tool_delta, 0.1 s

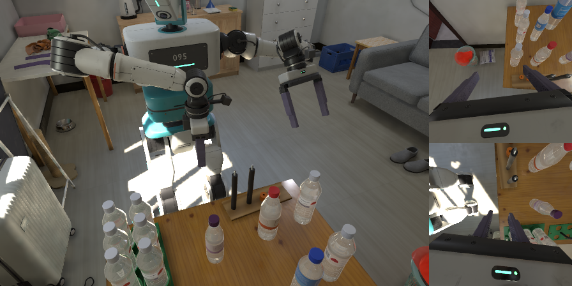R -56 560 634, 0 100 0, 13 0 -99, 45. L 310 487 742, 28 82 -50, -87 0 -49, 128. Base. Camera 1496, -1 62 78, 100 2 0

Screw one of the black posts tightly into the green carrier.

R500500500500500500500 L500500500 B503500507
